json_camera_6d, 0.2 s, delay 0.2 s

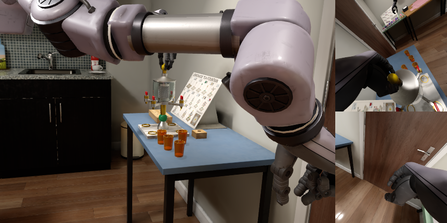R 181 117 443, -8 88 46, 94 -8 33, 19, tips 14 30 125, 22 64 125, 5 63 125, -11 40 66, -27 38 60. L -14 -217 1497, -3 98 21, -53 -20 82, 28, tips 15 -23 124, 22 -67 126, 5 -65 126, -12 -43 56, -28 -40 51. Base. Camera 440, 3 -98 -21
{"right": {"position": [0.181, 0.117, 0.443], "rotation": [-0.324, -0.462, 0.825, 0.942, -0.080, 0.325], "gripper": 0.019, "thumb": [0.014, 0.030, 0.125], "index": [0.022, 0.064, 0.125], "middle": [0.005, 0.063, 0.125], "ring": [-0.011, 0.040, 0.066], "little": [-0.027, 0.038, 0.060]}, "left": {"position": [-0.014, -0.217, 1.497], "rotation": [-0.846, 0.085, -0.527, -0.532, -0.199, 0.823], "gripper": 0.028, "thumb": [0.015, -0.023, 0.124], "index": [0.022, -0.067, 0.126], "middle": [0.005, -0.065, 0.126], "ring": [-0.012, -0.043, 0.056], "little": [-0.028, -0.040, 0.051]}, "base": [0.000, 0.000, 0.000]}

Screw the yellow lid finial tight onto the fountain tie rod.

{"right": {"position": [0.181, 0.118, 0.443], "rotation": [-0.324, -0.462, 0.826, 0.942, -0.080, 0.325], "gripper": 0.019, "thumb": [0.014, 0.030, 0.125], "index": [0.022, 0.064, 0.125], "middle": [0.005, 0.063, 0.125], "ring": [-0.011, 0.040, 0.066], "little": [-0.027, 0.038, 0.060]}, "left": {"position": [-0.014, -0.216, 1.497], "rotation": [-0.334, 0.191, -0.923, -0.942, -0.105, 0.319], "gripper": 0.040, "thumb": [0.015, -0.020, 0.124], "index": [0.023, -0.073, 0.126], "middle": [0.005, -0.074, 0.125], "ring": [-0.012, -0.041, 0.065], "little": [-0.027, -0.038, 0.058]}, "base": [0.000, 0.000, 0.000]}
